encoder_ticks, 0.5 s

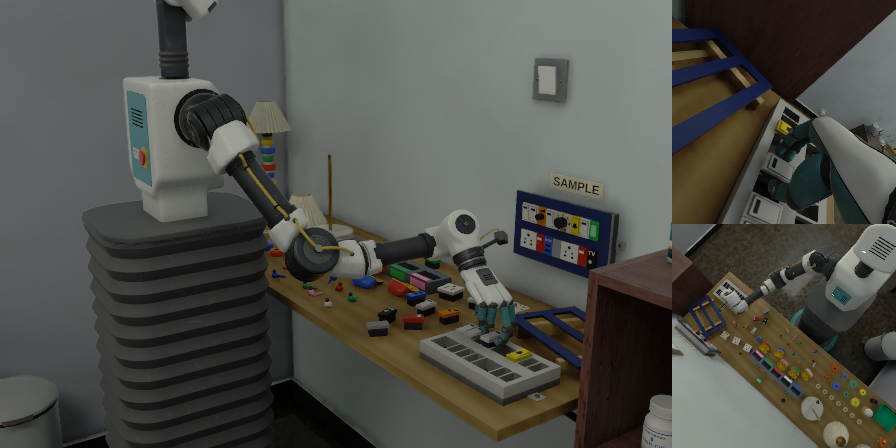R joints 19 33 73 -6 -89 81, 427 -580 62, 0 0 -100, -3 -100 0, 32, tips 14 23 124, 24 71 126, 6 70 125, -10 41 60, -22 41 53. Torso joints 437. Base. Camera -558 -1602 682, 50 83 -27, 86 -52 -1
2260,2421,2882,1982,1033,2975,32,14,23,124,24,71,126,6,70,125,-10,41,60,-22,41,53,437,0,0,2048

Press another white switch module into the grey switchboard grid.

2252,2442,2949,2019,971,2971,31,15,24,124,23,70,125,6,70,125,-10,41,64,-21,39,59,437,0,0,2048
